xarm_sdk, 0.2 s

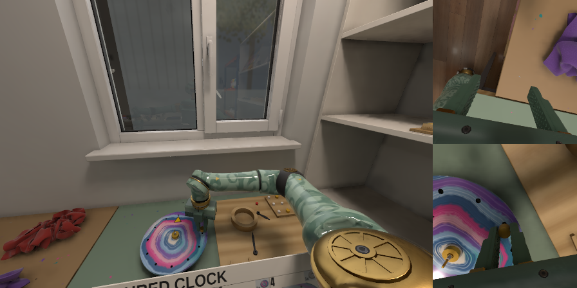R 477 -345 71, 0 0 -100, -85 -53 0, 16. L 585 306 182, 0 0 -100, 78 -63 -1, 70. Base. Camera 161 -70 576, 62 -70 -35, -75 -66 0
right.set_servo_cartesian([477.3, -344.9, 71.1, 179.9, 0.0, -58.2])
right.set_gripper_position(127)
left.set_servo_cartesian([584.9, 305.5, 181.9, -179.7, 0.0, 51.0])
left.set_gripper_position(542)
base.move(0.0, 0.0, 0.0)

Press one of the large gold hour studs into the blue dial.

right.set_servo_cartesian([478.0, -345.8, 62.8, 180.1, -0.1, -58.1])
right.set_gripper_position(71)
left.set_servo_cartesian([584.8, 305.4, 181.9, -179.7, 0.0, 51.0])
